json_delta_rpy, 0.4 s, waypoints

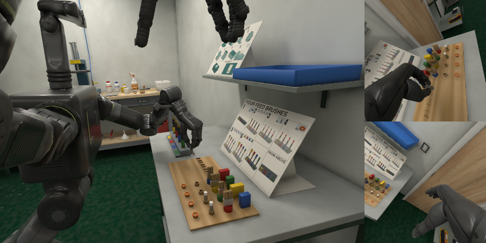R 325 -423 497, 1 0 -100, 100 -1 1, 96, tips 15 -12 123, 21 106 124, 4 106 125, -13 107 122, -28 104 102. L 432 29 143, 1 0 -100, -60 80 0, 4, tips 15 -36 124, 24 -56 126, 7 -55 125, -10 -41 61, -21 -40 55. Base. Camera 255 -701 462, 19 94 -28, 97 -22 -7

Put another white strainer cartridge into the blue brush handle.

{"right": {"position": {"x": -0.1, "y": -0.3, "z": -0.1}}, "left": {"position": {"x": 5.9, "y": 148.4, "z": 45.2}, "rotation": {"roll": 0.2, "pitch": 0.4, "yaw": 13.6}, "grip": 0.00, "thumb": {"thumb_x": 1.0, "thumb_y": -4.4, "thumb_z": -1.5}, "index": {"index_x": -0.7, "index_y": 2.8, "index_z": -0.9}, "middle": {"middle_x": -0.1, "middle_y": 1.6, "middle_z": -0.7}, "ring": {"ring_x": -0.2, "ring_y": 0.3, "ring_z": 0.7}, "little": {"little_x": 0.3, "little_y": 0.0, "little_z": -0.1}}, "base": {"forward": 0.0, "left": -0.1, "turn_left": 0.0}}
